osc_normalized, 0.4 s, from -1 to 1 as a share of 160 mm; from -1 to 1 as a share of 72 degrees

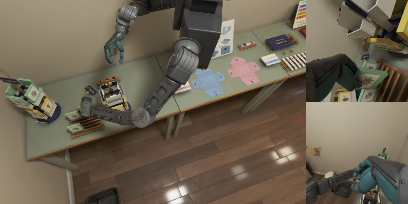R 362 256 616, -28 52 -81, 87 49 1, 19, tips 15 29 124, 23 64 125, 6 64 125, -10 41 66. L 636 361 206, 51 13 -85, -23 97 2, 9, tips 15 -33 124, 23 -57 126, 6 -57 125, -10 -42 57. Base. Camera 56 804 1311, 11 -46 -88, -98 -21 -1

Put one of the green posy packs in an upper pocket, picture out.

[0.000, 0.000, 0.000, 0.000, 0.000, 0.000, 0.60, 0.000, 0.000, 0.000, 0.000, 0.000, 0.000, 0.000, 0.000, 0.000, 0.000, 0.000, 0.000, -0.141, -0.132, 0.603, 0.006, 0.001, -0.396, 1.00, 0.000, 0.000, 0.000, 0.000, 0.000, 0.000, 0.000, 0.000, 0.000, 0.000, 0.000, 0.000, 0.000, 0.000, 0.000]
